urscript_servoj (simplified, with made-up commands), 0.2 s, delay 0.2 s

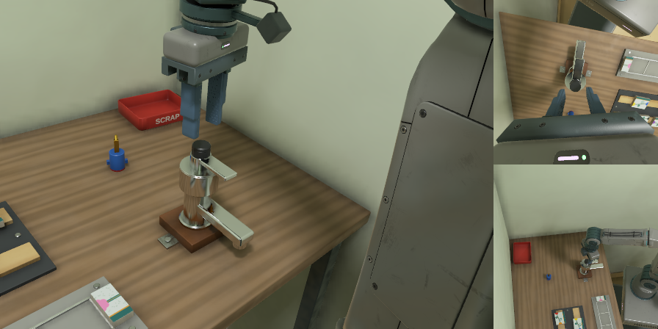R joints 12 -2 12 107 0 75 148, 431 0 186, 0 0 -100, -53 85 0, 40. Torso joints 393. Camera -28 205 452, 72 -44 -54, -45 -88 12
servoj([0.2137, -0.0401, 0.2067, 1.8757, 0.0072, 1.3018, 2.5770])
rq_move(162)
set_torso([0.393])

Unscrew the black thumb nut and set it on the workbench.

servoj([0.2143, -0.0377, 0.2044, 1.9027, 0.0085, 1.2674, 2.5656])
